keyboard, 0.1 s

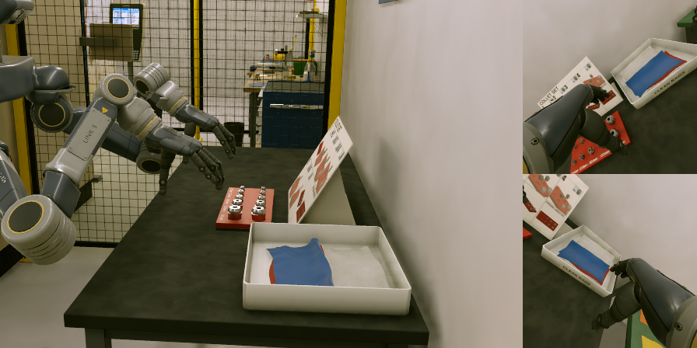R -137 330 1071, 17 99 1, 99 -17 2, 96, tips 15 -12 123, 21 105 124, 4 106 126, -13 107 122, -27 102 104. L -126 332 1332, 17 99 -2, -98 17 11, 96, tips 15 12 123, 21 -106 124, 4 -106 125, -13 -107 122, -28 -104 102. Base. Camera 554, 1 27 96, 100 -2 0

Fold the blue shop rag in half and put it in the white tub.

esc
